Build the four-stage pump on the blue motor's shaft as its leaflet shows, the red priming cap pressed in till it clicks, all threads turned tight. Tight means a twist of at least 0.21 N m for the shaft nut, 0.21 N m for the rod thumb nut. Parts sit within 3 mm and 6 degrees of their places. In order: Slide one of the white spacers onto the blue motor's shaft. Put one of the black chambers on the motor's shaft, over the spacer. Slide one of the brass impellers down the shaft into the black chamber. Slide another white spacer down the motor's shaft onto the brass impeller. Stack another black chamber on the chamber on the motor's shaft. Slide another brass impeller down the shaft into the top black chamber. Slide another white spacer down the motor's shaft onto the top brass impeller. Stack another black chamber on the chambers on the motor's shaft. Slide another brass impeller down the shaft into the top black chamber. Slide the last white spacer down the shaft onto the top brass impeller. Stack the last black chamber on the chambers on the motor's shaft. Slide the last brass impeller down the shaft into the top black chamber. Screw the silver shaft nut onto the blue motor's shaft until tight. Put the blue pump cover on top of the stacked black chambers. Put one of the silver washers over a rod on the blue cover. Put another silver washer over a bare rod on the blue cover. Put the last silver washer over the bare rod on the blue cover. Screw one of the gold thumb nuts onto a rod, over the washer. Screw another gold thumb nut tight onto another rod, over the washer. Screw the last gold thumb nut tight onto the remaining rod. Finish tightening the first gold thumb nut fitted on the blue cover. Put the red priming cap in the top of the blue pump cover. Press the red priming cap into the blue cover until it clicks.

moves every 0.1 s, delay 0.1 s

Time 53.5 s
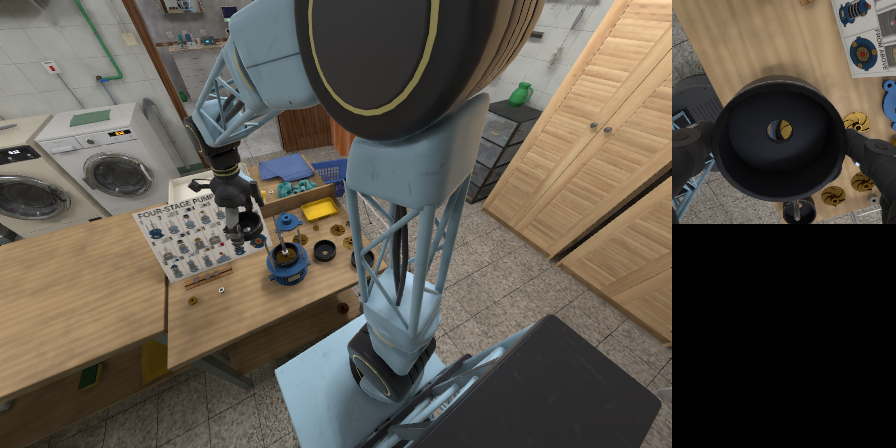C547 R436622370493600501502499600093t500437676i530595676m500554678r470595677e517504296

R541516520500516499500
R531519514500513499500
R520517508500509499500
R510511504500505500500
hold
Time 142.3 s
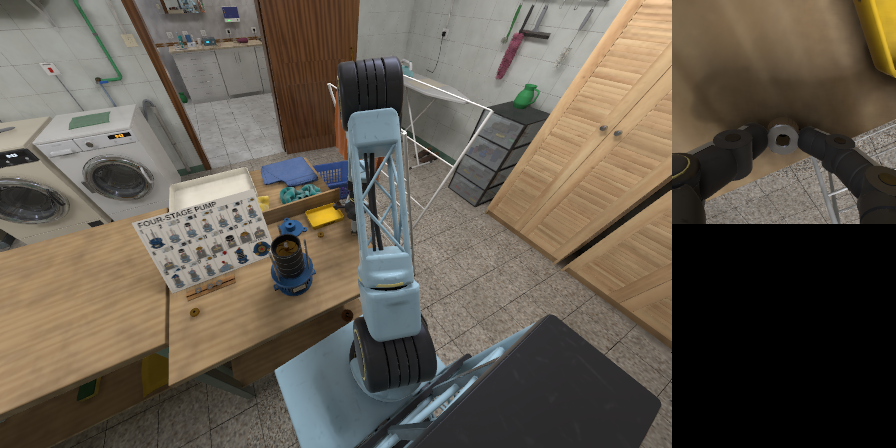C547 R523701432500600500509500600021t500476676i530620661m500520678r470620661e516536367

R480465480i500492506r500492506
R473461473i500492505r500492505
R471461470i500492505r500492505
R470462469i500492505m500485494r500492505
R469462468499498500500i500492505r500492505
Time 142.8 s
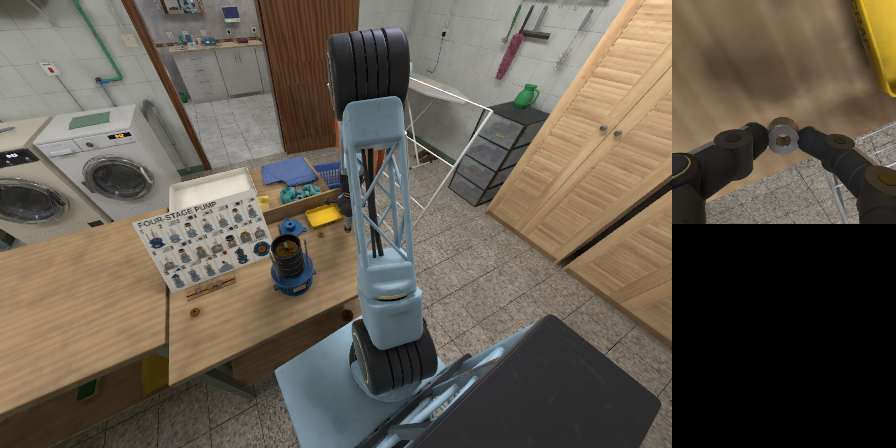C547 R512683421500600501509499600021t500476676i530607670m500520678r470607670e511521347

R468462468499492500500i500492505r500492505
R468463467499487500500
R469464467499484500500
R468464468499483500500
R468464468499483500500
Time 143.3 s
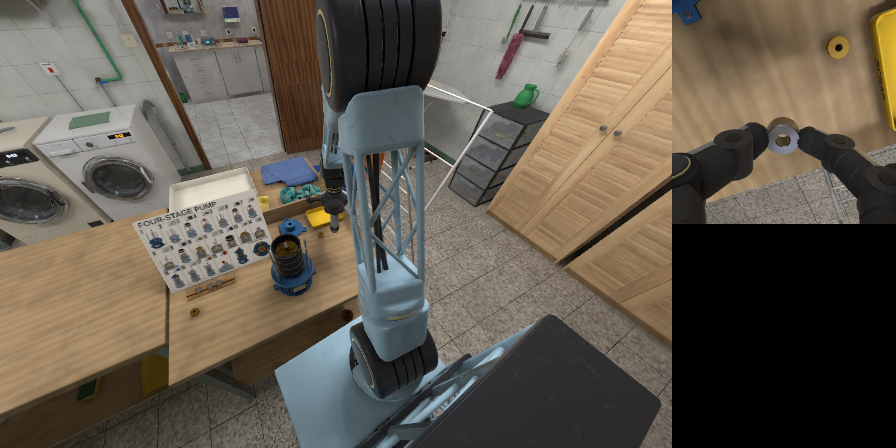C547 R497666406500600501494499600021t500476676i530599675m500520678r470598675e512512328

R467464467499483500500
R467465466499483500500
R467465467499483500500
R467466467499483500500
R467467466499483500500
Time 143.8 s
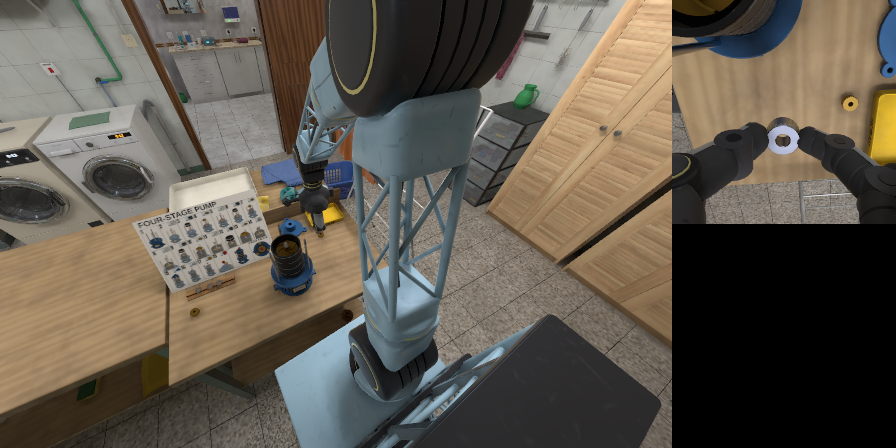C547 R480647388500600501462499593021t500476676i530599675m500520678r470598676e518505303

R466468466499483500500
R466469466499483500500
R468473469499485500500
R471479472499487500500
R479489480499490500500
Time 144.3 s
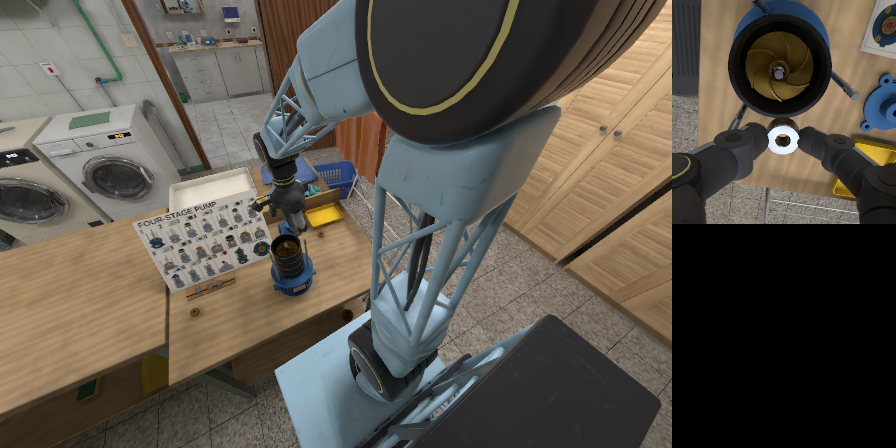C547 R465633372500600501440499580021t500476676i530599675m500520678r470598676e523503292

R486498487499494501500
R494502494499497501500
hold
hold
hold
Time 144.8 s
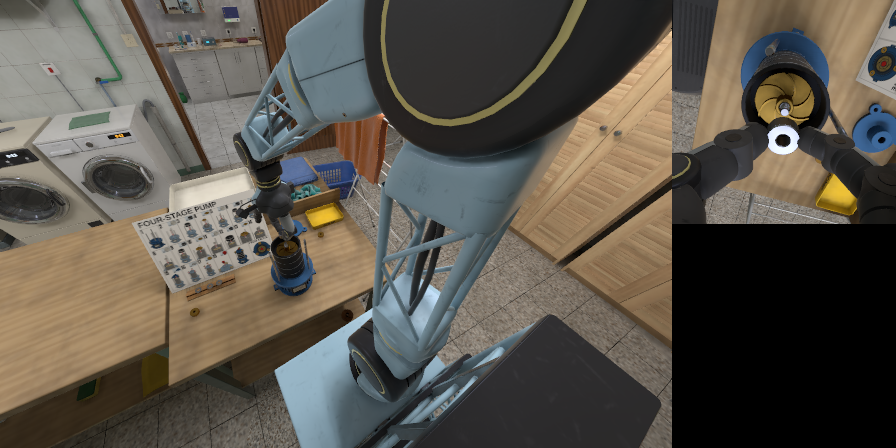C547 R459631366500600500432500573021t500476676i530599675m500520678r470598676e524503290

R500507501
R499515501
R499521501
R499521500
R500517499
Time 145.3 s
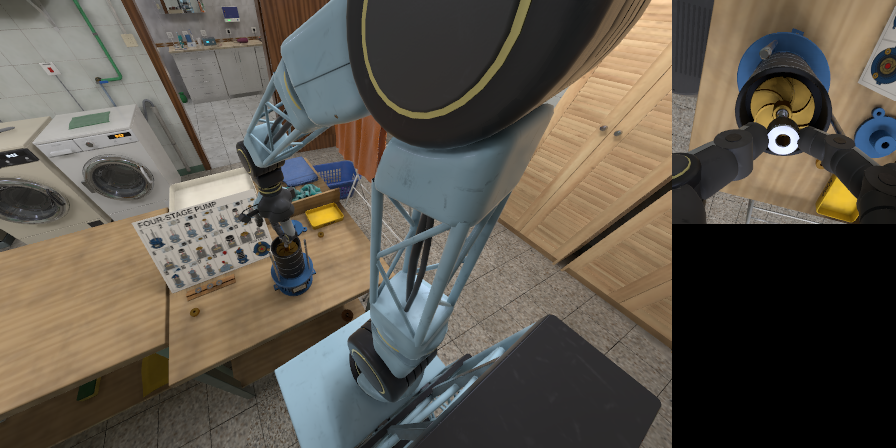C547 R458638366500600500432500574021t500476676i530599675m500520678r470598676e521503294

R500513500
R500509501
R500508500500503500500
R500505500500517500500
R501502500500533500500
